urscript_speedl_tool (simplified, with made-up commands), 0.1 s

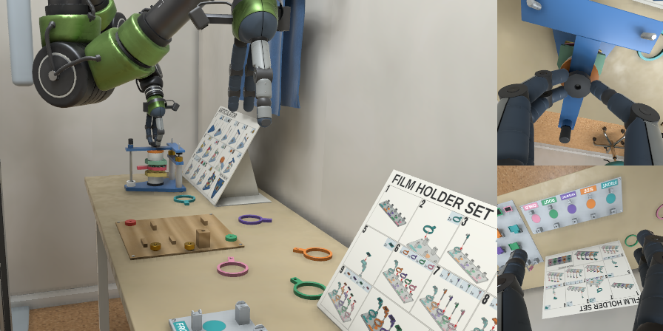R 6 80 722, -1 100 0, -21 -1 98, 126, tips 0 -75 146, 12 74 147, -12 74 147. L -304 320 1786, -1 100 3, 48 3 -88, 24, tips 0 20 144, 12 -21 146, -12 -22 146. Base. Camera 481, 1 22 98, 100 -3 0

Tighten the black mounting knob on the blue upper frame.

right: speedl(in_tool([0.000, 0.000, 0.000, 0.00, 0.00, 0.00]), a=5)
right: rq_move(0)
right: set_thumb([0.000, 0.000, 0.000])
right: set_index([0.000, 0.000, 0.000])
right: set_middle([0.000, 0.000, 0.000])
left: speedl(in_tool([-0.015, -0.001, 0.000, -0.03, 0.04, 2.02]), a=5)
left: rq_move(236)
left: set_thumb([0.000, 0.000, 0.000])
left: set_index([0.000, 0.000, 0.000])
left: set_middle([0.000, 0.000, 0.000])
set_base([0.000, 0.000, 0.00])
